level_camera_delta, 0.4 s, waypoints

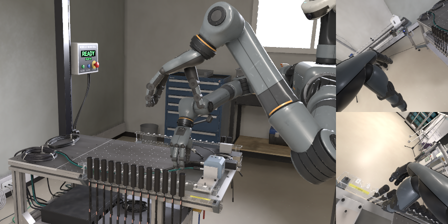R 75 468 1247, 7 100 3, -44 6 -90, 56, tips 17 10 124, 27 83 125, 6 83 124, -13 40 67. L 26 156 834, 0 100 0, 97 0 -22, 96, tips 17 13 122, 29 -106 123, 6 -107 125, -18 -107 121. Base. Camera 570, 1 21 98, 100 -3 0

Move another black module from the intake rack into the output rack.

R496508482497490508499t500501500i500500500m500500500r500500500 L500500500 B500500500
